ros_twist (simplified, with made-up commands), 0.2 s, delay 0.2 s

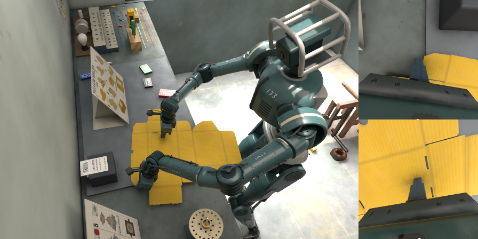R 540 -60 28, 18 1 -98, 0 -100 0, 0. L 653 215 25, 39 0 -92, -1 -100 -1, 0. Base. Camera 545 846 1148, -6 -67 -74, -100 7 2

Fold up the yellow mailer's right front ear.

right_twist: {linear: {x: 0.000, y: 0.000, z: 0.000}, angular: {x: 0.00, y: 0.00, z: 0.00}}
right_gripper: {position: 0.000}
left_twist: {linear: {x: 0.001, y: -0.006, z: 0.005}, angular: {x: 0.00, y: 0.00, z: 0.00}}
left_gripper: {position: 0.000}
cmd_vel: {linear: {x: 0.000, y: 0.000}, angular: {z: 0.00}}
